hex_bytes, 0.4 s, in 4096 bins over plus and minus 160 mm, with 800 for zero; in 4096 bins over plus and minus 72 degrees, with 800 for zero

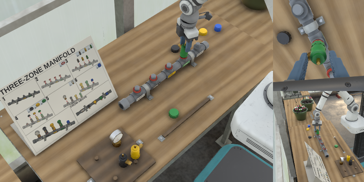R 211 1091 1102, 1 100 0, 36 -1 -93, 41. Base. Camera 1228, 0 79 61, 100 0 0

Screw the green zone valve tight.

7FE7F47FF8047F629FA0D800800800
